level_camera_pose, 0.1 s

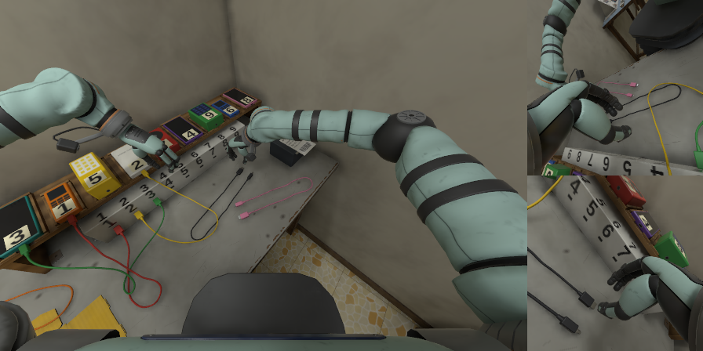R -85 466 409, 0 100 0, -87 0 50, 30, tips 13 18 104, 20 60 105, 5 61 105. L -255 353 284, 0 100 0, -99 0 12, 26, tips 12 -20 104, 20 -59 105, 5 -59 105. Base. Head 0 48. Camera 533, 0 81 59, 100 0 0
R479616352500600500413500550030t500500500i500500500m500500500 L436588321500600500401500512026t500500500i500500500m500500500 B500500500 E500500

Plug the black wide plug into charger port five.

R478622351500600500413500550030
